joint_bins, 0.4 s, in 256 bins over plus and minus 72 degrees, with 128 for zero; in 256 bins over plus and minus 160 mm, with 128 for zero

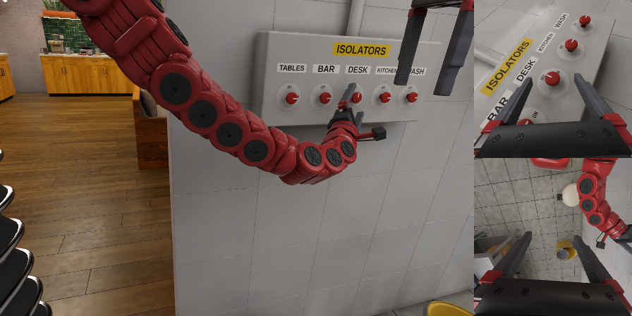R joints 15 36 -26 3 16 -38 42, 621 77 1224, 0 0 -100, 0 100 0, 80. L joints -5 13 4 6 58 24 62, 714 427 1125, 51 77 38, 50 10 -86, 80. Torso joints 841. Camera 319 -325 1268, 9 92 -39, 100 -8 5

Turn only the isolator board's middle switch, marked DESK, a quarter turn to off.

128 128 128 128 128 128 128 255 125 126 123 130 127 131 122 255 128
